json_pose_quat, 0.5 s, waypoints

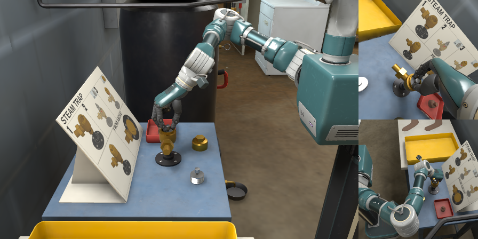R 520 -54 132, -1 0 -100, 98 22 -1, 13, tips 15 32 125, 24 59 126, 6 62 125, -10 43 56, -22 42 51. Base. Camera 493 847 619, -1 -89 -46, -100 1 -1
{"arm": {"position": [0.520, -0.054, 0.132], "rotation": [0.004, -0.625, -0.780, 0.000], "gripper": 0.013, "thumb": [0.015, 0.032, 0.125], "index": [0.024, 0.059, 0.126], "middle": [0.006, 0.062, 0.125], "ring": [-0.010, 0.043, 0.056], "little": [-0.022, 0.042, 0.051]}, "base": [0.000, 0.000, 0.000]}

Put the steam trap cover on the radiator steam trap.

{"arm": {"position": [0.500, -0.068, 0.171], "rotation": [0.005, -0.622, -0.783, 0.001], "gripper": 0.042, "thumb": [0.015, 0.017, 0.124], "index": [0.023, 0.077, 0.125], "middle": [0.007, 0.078, 0.125], "ring": [-0.010, 0.041, 0.064], "little": [-0.022, 0.040, 0.056]}}
